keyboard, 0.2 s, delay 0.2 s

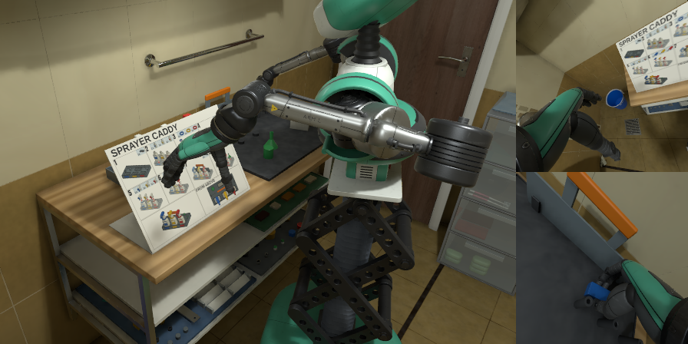R -19 765 1773, 1 100 0, -87 1 49, 21, tips 15 27 124, 24 62 125, 7 64 125, -9 40 61, -21 39 55. L -93 462 718, 1 100 0, 96 -1 -27, 96, tips 15 12 123, 21 -106 124, 4 -106 125, -12 -107 122, -28 -104 102. Base. Camera 797, 2 52 86, 100 -4 0

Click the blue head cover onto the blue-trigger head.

R> a6 r34 s13 e11 x15 thumb 1 -1 0 little -1 0 -1
